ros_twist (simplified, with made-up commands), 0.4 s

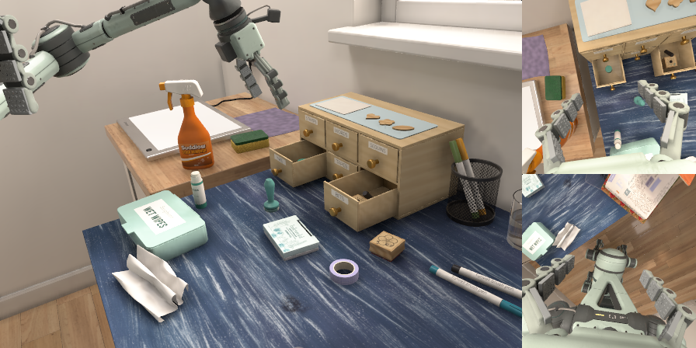R 401 68 354, 0 0 -100, 0 -100 0, 116. L 471 666 206, 26 27 -93, 71 -70 0, 102. Camera 722 -155 452, -30 85 -44, 95 28 -10

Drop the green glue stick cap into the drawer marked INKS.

right_twist: {linear: {x: 0.000, y: 0.000, z: 0.000}, angular: {x: 0.00, y: 0.00, z: 0.00}}
right_gripper: {position: 0.116}
left_twist: {linear: {x: -0.001, y: -0.002, z: 0.004}, angular: {x: 0.01, y: -0.01, z: 0.00}}
left_gripper: {position: 0.116}
